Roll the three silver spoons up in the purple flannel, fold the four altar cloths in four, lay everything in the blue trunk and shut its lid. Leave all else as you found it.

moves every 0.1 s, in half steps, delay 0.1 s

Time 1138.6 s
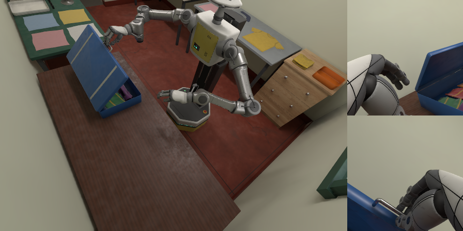C557 R413667485439567457446426461005t516538635i525559635m506560635r489544568e459670604 L509688400434572522575561525059t512487634i526412635m507411635r489457572e647686393

R508506506499500502500e502504504
R508506506499500502500e502504504
R508508506499500502500e503508502
R508508506499500502500e503510502
R508506506499500502500e503510502
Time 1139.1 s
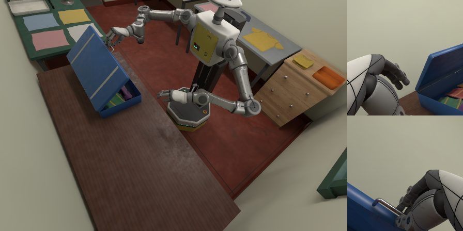C557 R415669486439566456447425462005t516538635i525559635m506560635r489544568e460671605 L509688400434572522575562525059t512487634i526412635m507411635r489457572e647686393

R508506506499500502500e503510502
R508506506499500502500e503508502
R508508506499500502500e503510502
R508506506499500502500e503510502
R508506506499500502500e503510502
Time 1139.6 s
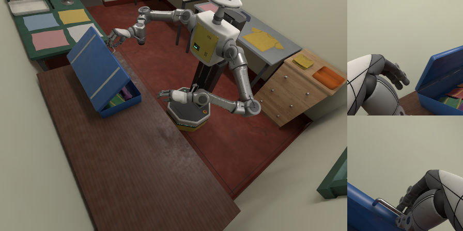C557 R417672487438564456448424462005t516538635i525559635m506560635r489544568e461673607 L509688400434572522575561525059t512487634i526412635m507411635r489457572e647687392

R508506506e503508502
R508508506498500503500e504510501
R508508506
R508508506
R506506505499500502500
